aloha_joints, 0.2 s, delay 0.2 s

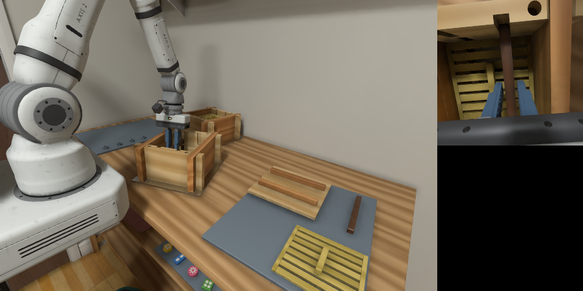R joints -11 26 132 -4 31 -10, 408 57 93, -14 -7 -99, -42 91 0, 21. Torso joints 546. Base. Camera -15 -554 413, 68 62 -39, 68 -73 2
[-0.186, 0.448, 2.296, -0.075, 0.546, -0.180, 0.19, 0.546, 0.000, 0.000, 0.000]

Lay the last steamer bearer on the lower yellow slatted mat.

[-0.168, 0.290, 2.263, -0.062, 0.737, -0.218, 0.19, 0.546, 0.000, 0.000, 0.000]
